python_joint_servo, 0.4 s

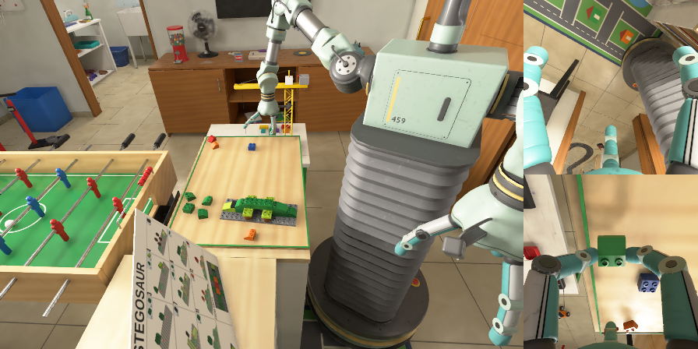R joints 40 131 -123 116 -76 16 137, -91 -582 68, 0 0 -100, 100 -2 0, 92, tips 0 -24 146, 21 14 147, -98 57 126. L joints 111 25 -98 80 -110 117 -75, 529 137 340, 0 0 -100, 0 -100 0, 142, tips 0 82 147, 71 -41 147, -71 -41 147. Torso joints 370. Base. Camera 862 31 708, -64 -45 -62, -54 84 -5
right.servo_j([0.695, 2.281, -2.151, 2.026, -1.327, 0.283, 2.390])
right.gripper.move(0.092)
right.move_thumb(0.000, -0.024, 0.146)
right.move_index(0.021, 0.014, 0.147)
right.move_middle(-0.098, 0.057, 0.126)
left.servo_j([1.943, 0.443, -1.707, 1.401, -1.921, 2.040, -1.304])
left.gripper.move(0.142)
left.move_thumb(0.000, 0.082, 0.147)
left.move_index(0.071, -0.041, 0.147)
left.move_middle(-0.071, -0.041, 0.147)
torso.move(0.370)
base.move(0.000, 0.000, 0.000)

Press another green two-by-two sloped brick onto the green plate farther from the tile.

right.servo_j([0.572, 2.234, -2.059, 2.073, -1.405, 0.215, 2.508])
right.gripper.move(0.077)
right.move_thumb(0.000, -0.019, 0.144)
right.move_index(0.016, 0.006, 0.144)
right.move_middle(-0.097, 0.057, 0.127)
left.servo_j([1.942, 0.442, -1.708, 1.398, -1.921, 2.039, -1.305])
